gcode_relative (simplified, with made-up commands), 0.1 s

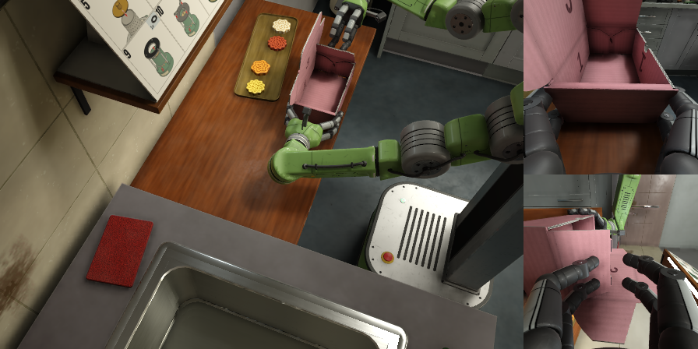R 504 -96 963, 7 99 -15, -3 16 99, 29, tips 16 -22 146, 18 23 146, -18 23 147, -18 -23 146. L 504 73 849, 0 -95 -31, -100 0 0, 116, tips 18 68 147, 18 -64 146, -18 -65 147, -18 65 147. Base. Camera 342 874 1831, 19 -49 -85, -93 -37 0

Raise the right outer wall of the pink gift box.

T1 G91 G1 X0.4 Y-7.5 Z-0.4 A3.2 B0.2 C0.8 S33.0
T1 M100 (thumb) 1.7 -1.4 0.7
T2 G91 G1 X0.0 Y0.0 Z0.0 A0.0 B0.0 C0.0 S101.4
